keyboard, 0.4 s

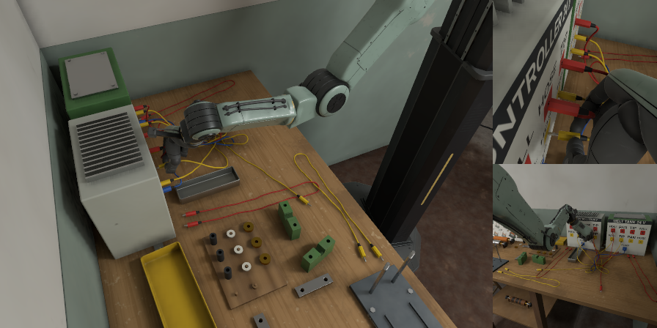R -223 732 657, -34 92 -21, -23 13 96, 0, tips 20 39 129, 25 63 131, 8 54 76, -14 52 67. Base. Camera 827, 0 74 67, 100 1 0

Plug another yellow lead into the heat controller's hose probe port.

> x1 thumb 0 5 -3 index 0 -4 -3
